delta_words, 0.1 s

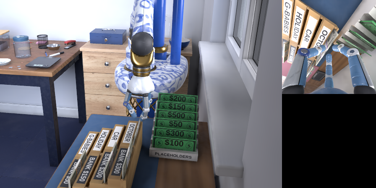R 3 498 973, -1 100 -5, 99 1 -13, 23, tips 0 -20 146, 17 10 147, -16 9 147. Base. Camera 650, 0 39 92, 100 -1 0

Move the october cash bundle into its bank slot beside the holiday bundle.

R down 15 tipaway 0 close 9t500504500i495497500m505497500
